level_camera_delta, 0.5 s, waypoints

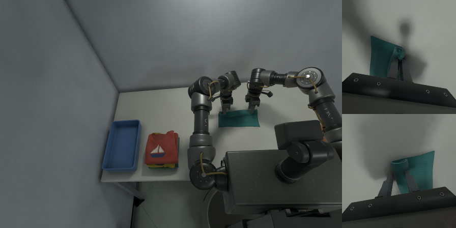R 369 1049 687, 0 98 -21, -4 -21 -98, 34. L 200 1047 679, -1 97 -22, 4 22 97, 8. Base. Camera 1074, -12 83 55, 99 14 0

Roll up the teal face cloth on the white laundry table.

R500507497499500500488 L500500500500500500499 B500500500
